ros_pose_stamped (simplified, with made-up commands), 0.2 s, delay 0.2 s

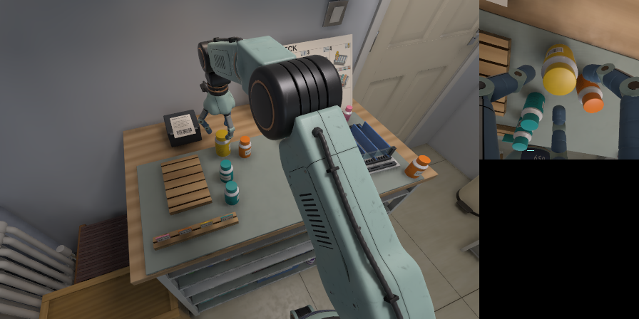R 623 53 982, -1 0 -100, -22 -98 0, 61, tips 0 -39 146, 34 19 147, -33 19 147. Base. Head -19 50. Camera 46 185 1518, 61 -21 -76, -32 -95 0
pose: {position: {x: 0.6228, y: 0.0525, z: 0.9822}, orientation: {x: -0.994, y: 0.111, z: 0.003, w: 0.000}}
gripper: {position: 0.0613}
thumb: {thumb_x: 0.0000, thumb_y: -0.0389, thumb_z: 0.1464}
index: {index_x: 0.0337, index_y: 0.0191, index_z: 0.1470}
middle: {middle_x: -0.0333, middle_y: 0.0190, middle_z: 0.1465}
base: {forward: 0.0000, left: 0.0000, turn_left: 0.000}
head: {pan: -0.330, tilt: 0.866}

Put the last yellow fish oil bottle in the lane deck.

pose: {position: {x: 0.6237, y: 0.0511, z: 0.9616}, orientation: {x: -0.994, y: 0.111, z: 0.003, w: 0.000}}
gripper: {position: 0.0611}
thumb: {thumb_x: 0.0000, thumb_y: -0.0393, thumb_z: 0.1464}
index: {index_x: 0.0338, index_y: 0.0191, index_z: 0.1470}
middle: {middle_x: -0.0335, middle_y: 0.0190, middle_z: 0.1465}
base: {forward: 0.0000, left: -0.0001, turn_left: 0.000}
